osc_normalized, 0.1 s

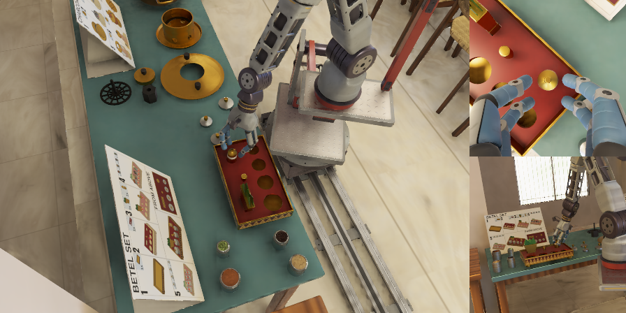R 626 -330 90, 39 -14 -91, -33 -94 0, 42, tips 19 -29 146, 18 29 147, -18 29 146, -18 -28 146. Base. Camera 1305 -248 1105, -53 -6 -84, -17 99 3

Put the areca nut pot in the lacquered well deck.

[0.040, 0.012, 0.113, 0.000, 0.000, 0.000, 0.23, 0.000, -0.025, 0.000, 0.000, 0.029, 0.005, 0.000, 0.020, 0.000, 0.000, -0.019, 0.000, 0.000, 0.000, 0.000]
